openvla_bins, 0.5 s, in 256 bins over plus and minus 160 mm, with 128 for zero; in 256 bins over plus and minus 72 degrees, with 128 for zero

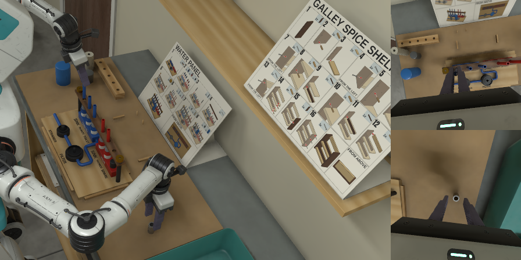R -136 287 1656, -15 71 69, 49 66 -57, 48. L -398 -177 1860, 8 62 78, 48 66 -57, 11. Base. Camera 1452, 15 -70 -69

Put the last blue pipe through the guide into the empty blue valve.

128 128 128 128 128 128 96 128 133 134 128 128 128 0 128 128 128
